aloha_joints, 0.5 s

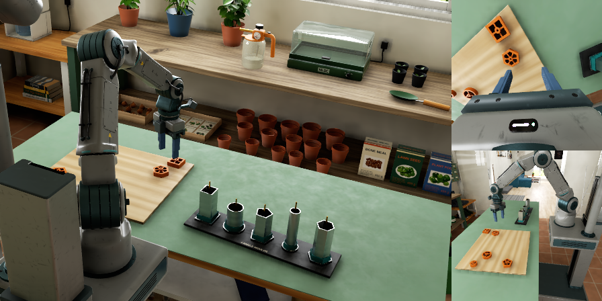R joints -36 35 -35 101 25 51 15, 563 88 128, -1 -1 -100, -43 -90 1, 63. Torso joints 523. Base. Camera -868 -679 1047, 81 32 -49, 40 -91 6
[-0.620, 0.619, -0.606, 1.769, 0.431, 0.896, 0.269, 0.57, 0.523, 0.000, 0.000, 0.000]

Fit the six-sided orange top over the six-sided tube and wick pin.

[-0.611, 0.779, -0.531, 1.671, 0.507, 0.831, 0.330, 0.57, 0.523, 0.000, 0.000, -0.001]
